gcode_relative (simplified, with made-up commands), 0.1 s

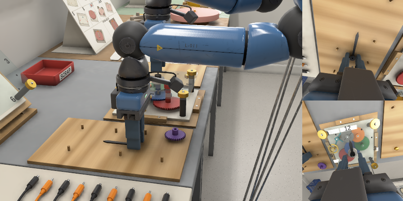R 406 -2 117, 0 0 -100, 0 -100 0, 34. L 407 234 21, 0 0 -100, 0 -100 0, 22. Base. Camera 205 939 440, 21 -89 -40, -97 -22 -1

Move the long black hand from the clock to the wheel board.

T1 G91 G1 X-0.1 Y0.0 Z-6.3
T2 G91 G1 X0.0 Y0.0 Z0.0 A0.0 B0.0 C0.0 S32.9
